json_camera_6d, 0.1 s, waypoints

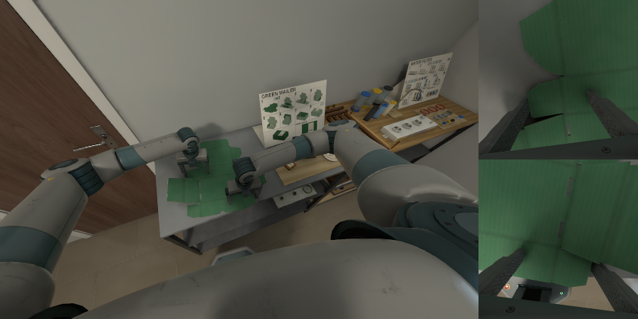R 19 185 754, 0 58 81, 97 -20 14, 120. L -221 70 831, -8 59 81, 98 -11 17, 102. Base. Head -14 54. Camera 736, 0 -58 -81
{"right": {"position": [0.019, 0.185, 0.754], "rotation": [-0.240, -0.790, 0.563, 0.971, -0.197, 0.138], "gripper": 0.120}, "left": {"position": [-0.221, 0.070, 0.831], "rotation": [-0.193, -0.802, 0.566, 0.978, -0.113, 0.174], "gripper": 0.102}, "base": [0.000, 0.000, 0.000], "head": [-0.251, 0.949]}

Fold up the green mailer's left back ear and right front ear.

{"right": {"position": [0.021, 0.187, 0.760], "rotation": [-0.238, -0.791, 0.564, 0.971, -0.215, 0.108], "gripper": 0.120}, "left": {"position": [-0.214, 0.069, 0.830], "rotation": [-0.193, -0.798, 0.571, 0.956, -0.021, 0.293], "gripper": 0.101}, "base": [0.000, 0.001, 0.000], "head": [-0.265, 0.942]}
